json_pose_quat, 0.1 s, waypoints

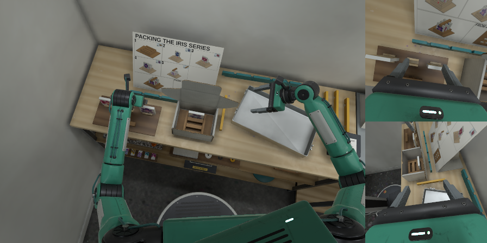R 596 -215 255, 18 69 -70, 97 -24 1, 90. L 670 306 134, 38 -8 -92, -23 -97 -1, 89. Base. Camera 163 126 1270, 33 -3 -94, -4 -100 2
{"right": {"position": [0.596, -0.215, 0.255], "rotation": [0.233, -0.727, -0.569, -0.306], "gripper": 0.090}, "left": {"position": [0.670, 0.306, 0.134], "rotation": [0.020, 0.973, -0.114, 0.200], "gripper": 0.089}, "base": [0.000, 0.000, 0.000]}

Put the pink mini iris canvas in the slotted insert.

{"right": {"position": [0.597, -0.215, 0.255], "rotation": [0.231, -0.729, -0.567, -0.307]}, "left": {"position": [0.681, 0.359, 0.134], "rotation": [0.020, 0.973, -0.118, 0.198]}, "base": [0.001, 0.000, 0.000]}
